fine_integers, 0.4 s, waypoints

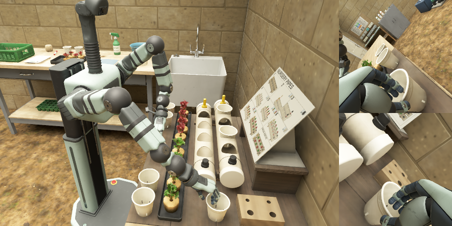R 666 -298 89, 15 4 -99, 97 18 15, 22, tips 13 22 104, 18 56 105, 4 56 105, -10 56 102. L 362 -16 88, 2 -14 -99, -17 98 -14, 17, tips 13 -24 105, 18 -52 106, 4 -55 106, -10 -56 102. Base. Camera 706 -914 796, -26 83 -50, 95 30 0
66630,-29816,8876,19486,23455,1914,2165,1283,2152,10397,1766,5587,10520,365,5568,10513,-1036,5560,10230,36177,-1568,8766,-2661,31119,-2193,1665,1280,-2420,10477,1780,-5233,10597,363,-5459,10560,-1020,-5570,10240,0,0,0

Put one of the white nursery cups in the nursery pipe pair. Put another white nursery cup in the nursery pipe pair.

66702,-29792,7225,19494,23437,1927,981,1286,2535,10399,1766,4783,10525,366,4750,10516,-1036,4748,10233,36328,-1556,7159,-2675,31101,-2191,0,1286,-3218,10479,1783,-4167,10566,364,-4487,10564,-1021,-4614,10245,15,-17,6
